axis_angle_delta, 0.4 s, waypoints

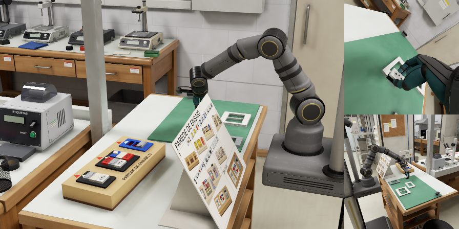R 489 -113 90, 1 0 -100, 12 -99 0, 19, tips 13 24 104, 17 56 105, 3 56 105. Base. Camera 19 1576 793, 30 -88 -38, -95 -32 0

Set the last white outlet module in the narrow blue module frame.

position: 5.6 12.1 1.3; rotation: 0.02 -0.01 1.00 37.5; gripper: 0.4; thumb: 0.1 0.8 -0.2; index: 0.0 -0.6 -0.2; middle: 0.0 -0.3 -0.1
base: 0.0 0.0 0.0
